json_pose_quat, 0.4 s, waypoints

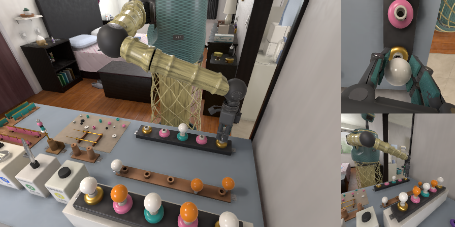R 676 195 95, 0 0 -100, -88 48 0, 41. Camera 1251 -50 656, -79 0 -61, 1 100 -1
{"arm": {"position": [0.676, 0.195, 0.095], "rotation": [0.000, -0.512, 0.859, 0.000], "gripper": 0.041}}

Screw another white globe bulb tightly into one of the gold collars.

{"arm": {"position": [0.676, 0.195, 0.085], "gripper": 0.036}}
